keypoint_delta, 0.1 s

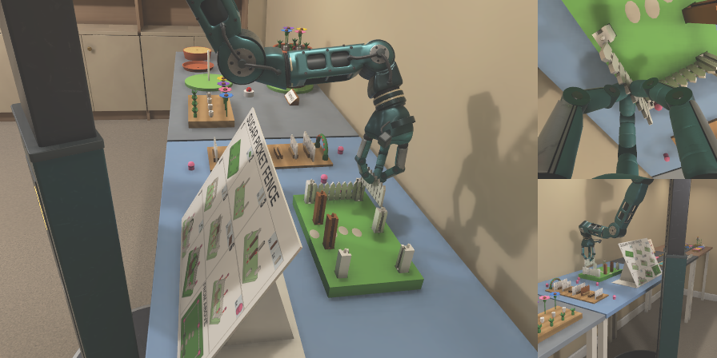R 252 437 763, -6 100 -4, -63 0 78, 1, tips 0 -7 150, 10 6 151, -7 4 149. Base. Camera 559, 3 51 86, 100 -5 0

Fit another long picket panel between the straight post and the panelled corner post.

R500502501497500503503500496t500510493i482490488m513492491 B500500500
